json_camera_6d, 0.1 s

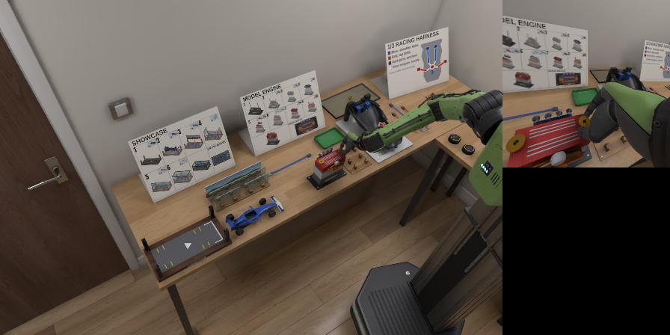R 404 -75 1747, -37 56 74, 11 -76 64, 9, tips 15 30 124, 16 63 125, 7 43 68, -10 40 60. Base. Camera 1447, 0 -64 -77
{"arm": {"position": [0.404, -0.075, 1.747], "rotation": [-0.922, -0.316, -0.223, 0.108, -0.763, 0.637], "gripper": 0.009, "thumb": [0.015, 0.030, 0.124], "index": [0.016, 0.063, 0.125], "middle": [0.007, 0.043, 0.068], "ring": [-0.010, 0.040, 0.060]}, "base": [0.000, 0.000, 0.000]}

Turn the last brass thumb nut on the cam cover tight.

{"arm": {"position": [0.403, -0.075, 1.747], "rotation": [-0.789, -0.614, 0.024, 0.525, -0.654, 0.545], "gripper": 0.000, "thumb": [0.016, 0.036, 0.122], "index": [0.017, 0.056, 0.123], "middle": [0.007, 0.043, 0.066], "ring": [-0.010, 0.041, 0.058]}, "base": [0.000, 0.000, 0.000]}
